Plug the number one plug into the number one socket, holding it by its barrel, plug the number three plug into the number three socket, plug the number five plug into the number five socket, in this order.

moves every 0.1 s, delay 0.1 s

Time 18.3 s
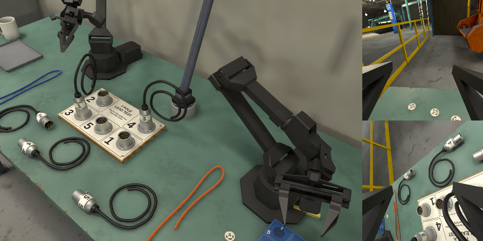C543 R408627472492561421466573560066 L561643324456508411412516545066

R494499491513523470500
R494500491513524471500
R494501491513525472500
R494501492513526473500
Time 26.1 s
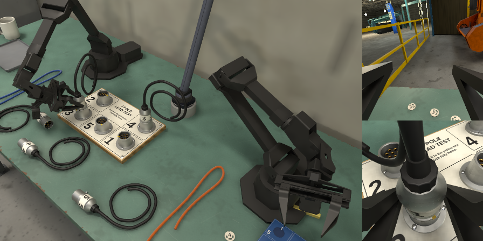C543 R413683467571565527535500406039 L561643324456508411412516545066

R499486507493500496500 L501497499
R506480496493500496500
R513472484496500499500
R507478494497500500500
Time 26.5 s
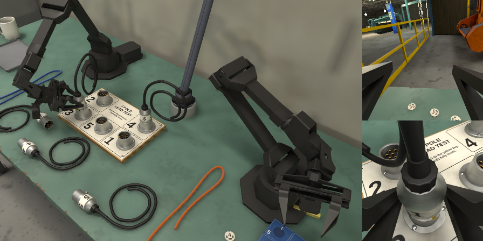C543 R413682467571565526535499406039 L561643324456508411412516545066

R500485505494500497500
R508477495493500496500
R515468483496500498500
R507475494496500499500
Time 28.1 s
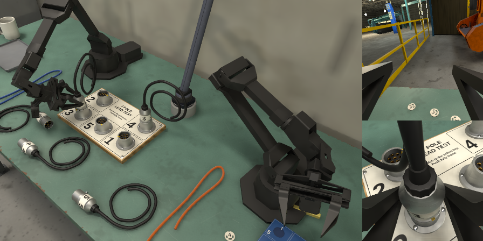C543 R413680467572564528536501407039 L561643324456508411412516545066

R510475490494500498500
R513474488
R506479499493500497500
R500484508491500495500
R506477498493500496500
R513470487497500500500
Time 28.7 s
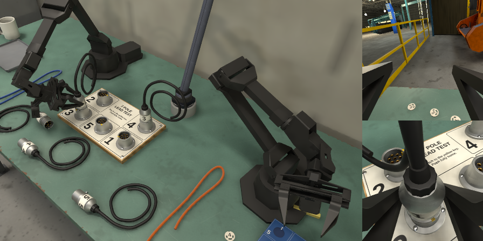C543 R413680467573563526535498407041 L561643324456508411412516545066

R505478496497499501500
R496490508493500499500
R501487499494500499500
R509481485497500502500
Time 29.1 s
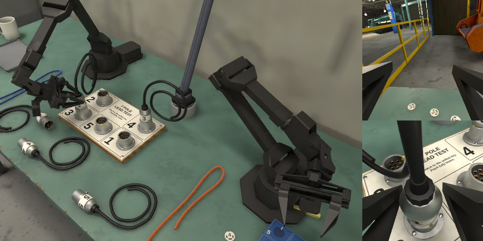C543 R414678468574562526536496407040 L561643324456508411412516545066

R502487494498500502500
R494493505495500498500
R502486495495500497500
R511478484497500500500
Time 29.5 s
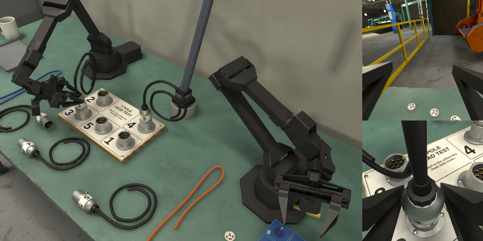C543 R414678467574562527536497407039 L561643324456508411412516545066

R505484493497500501500
R497491505494500498500
R504484496494500497500
R511477484496500500500
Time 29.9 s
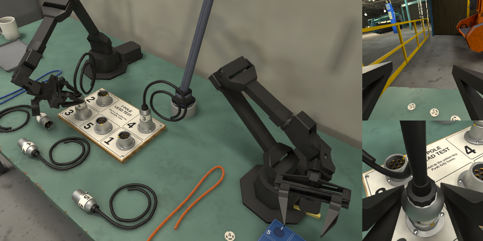C543 R414677467573563528536499407039 L561643324456508411412516545066

R503483493497501500500
R495490504493501497500
R503483494493501497500
R512476482497500500500
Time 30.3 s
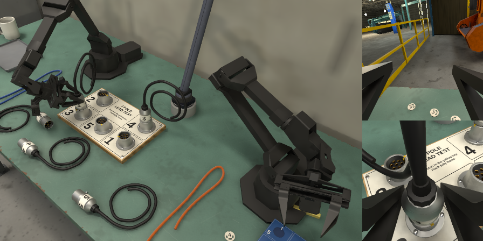C543 R414677467574562527536498407039 L561643324456508411412516545066

R511479484498500501500
R505484492495500498500
R504486494
hold
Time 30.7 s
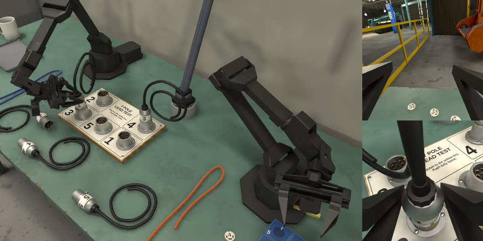C543 R414677467572563530537503407039 L561643324456508411412516545066

hold
hold
hold
hold
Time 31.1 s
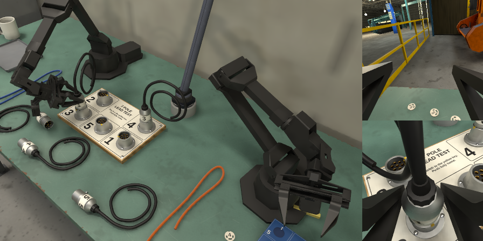C543 R414677467573561529537501407039 L561643324456508411412516545066

hold
R504486494493501499510
R504486494493501499509
hold
R502487497
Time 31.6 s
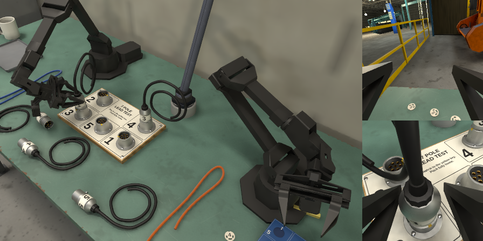C543 R414677466574561528536499407048 L561643324456508411412516545066

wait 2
R500499497498500503500
R499509498500501505500
R497513499500501507500
R497513499500501506460
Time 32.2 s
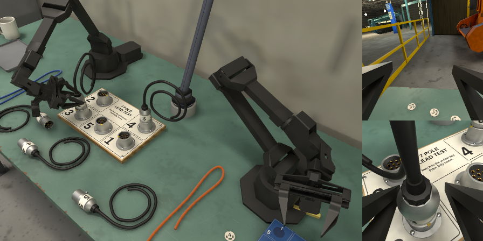C543 R414679466572564527535500406048 L561643324456508411412516545066

R498509500500500504460
R500505498499500502460
R501504496498501501490
R501504496498501501490
R501504496498501501490
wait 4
R507490492496500500500
R512479490494500498500
R506483500492500497500
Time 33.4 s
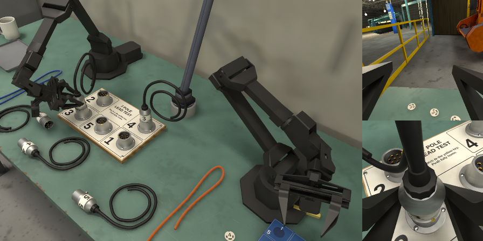C543 R413680467571565528535503406039 L561643324456508411412516545066

R502488508490500496500
R509482497493500497500
R516475485497500500500
R510481494498499500500
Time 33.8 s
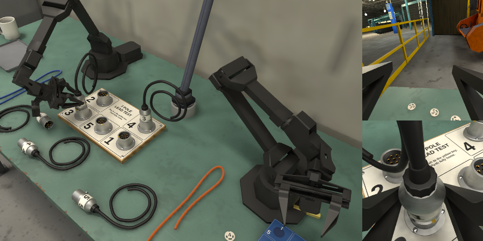C543 R413680467571565526535499406039 L561643324456508411412516545066

R503487505494499497500
R510480496494499496500
R518473485497499498500
R509479495497499499500
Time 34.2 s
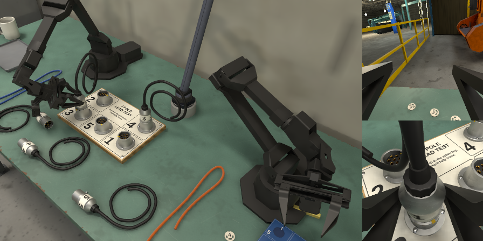C543 R413680467572564526535498406039 L561643324456508411412516545066

R500485507494499496500
R508480497494499496500
R517474485497500499500
R514476487499500501500
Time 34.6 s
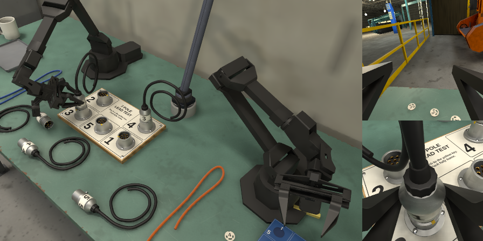C543 R414679467572564527535500406039 L561643324456508411412516545066

R508481494496499498500
R507483497493500495500
hold
hold
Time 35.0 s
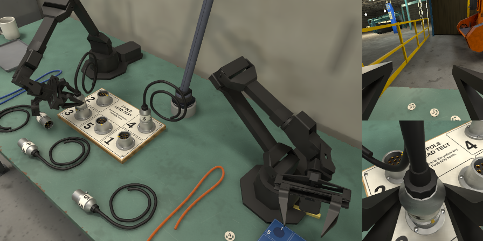C543 R414679467572564527535501406039 L561643324456508411412516545066

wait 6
R505476494493500499500
R503470493491500500500
R502470494492500500500
R501470495493500500500
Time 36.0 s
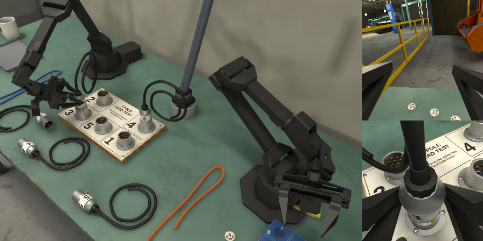C543 R414679467572564527535500406039 L561643324456508411412516545066

R501469495
R501467496494500501500
R500466496
R500463495
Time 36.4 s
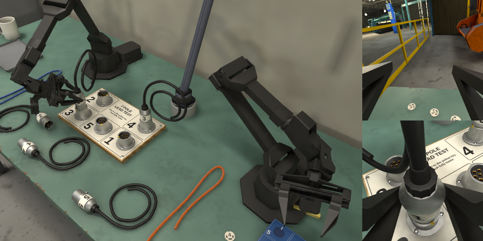C543 R414675467572564527535500406039 L561643324456508411412516545066

R502460490495502501500
R504458481495505500500
R510460467495511500500
R517463454494516499500
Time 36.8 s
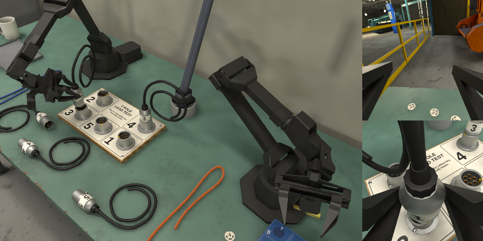C543 R414668463573564524530500405039 L561643324456508411412516545066

R524470444495520499500
R529477437496522498500
R532486435497522497500
R534490435498522497500
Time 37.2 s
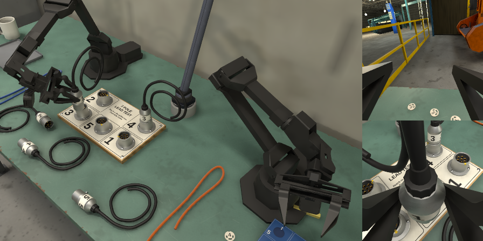C543 R420662448576564507511498401039 L561643324456508411412516545066

R536491438498521497500
R539492442498520497500
R545494446497518497500
R550498452497516497500
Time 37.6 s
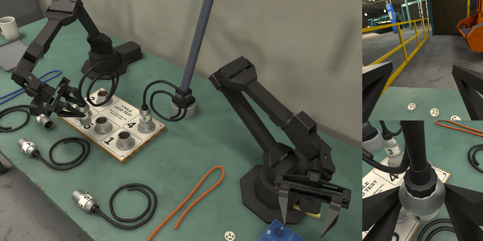C543 R432662428577562488486499401039 L561643324456508411412516545066

R556501466497511498500
R560504482
R556505501497503499500
R549508516
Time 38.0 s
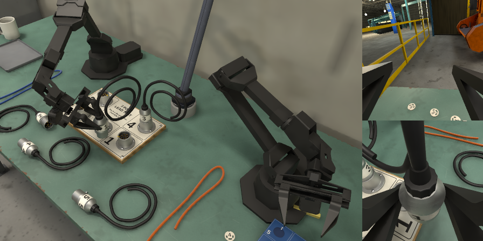C543 R449666420576562480477498403039 L561643324456508411412516545066

R536503522
R524489521
R514477514
hold
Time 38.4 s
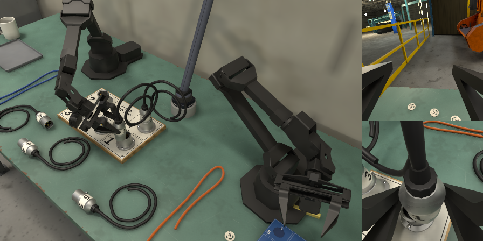C543 R457673427576562481476500403039 L561643324456508411412516545066

hold
hold
hold
hold
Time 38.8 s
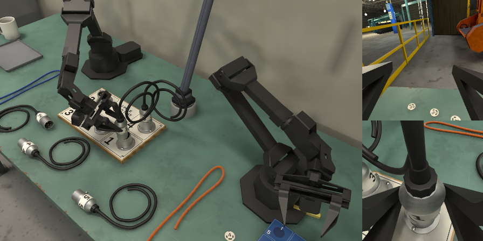C543 R458674428576562481476500403039 L561643324456508411412516545066

hold
R503475501494500498500
R503473502493501497500
R503473503493501496500
R503472502493501496500
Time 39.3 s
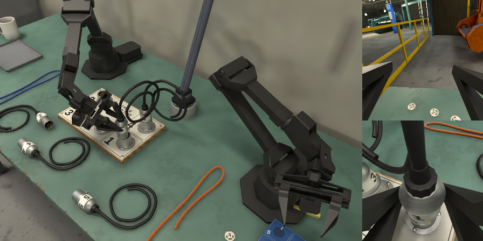C543 R458674428577561480476500403039 L561643324456508411412516545066

R503472501
hold
hold
hold
R500489499496501498500
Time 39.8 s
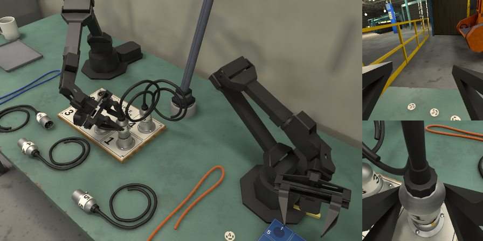C543 R459674429578560480476500403039 L561643324456508411412516545066

R500503500497502498500
R499505499498502498500
R500504500
hold
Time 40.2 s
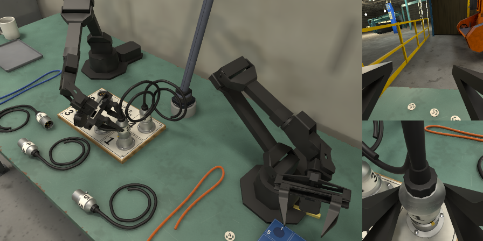C543 R458675429578558478475498403039 L561643324456508411412516545066

hold
hold
hold
R501504500501500500500
R502511501
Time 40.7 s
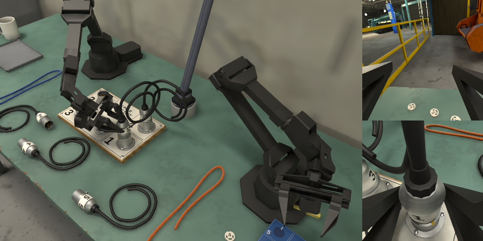C543 R458676429578558478474498403039 L561643324456508411412516545066

R501518503503500501500
R499522504504499502500
R492521500505501502500
R489520498506501502500
